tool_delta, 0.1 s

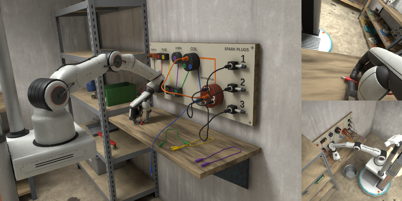R -92 553 1535, 9 99 -13, -99 9 -7, 0, tips 25 53 154, 26 79 156, 9 62 93, -14 58 83, -31 58 75. Base. Camera 1315, -2 26 97, 100 7 0

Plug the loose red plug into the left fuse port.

Rt504524486i505477485m500501497r500501497l500501499 B500500500
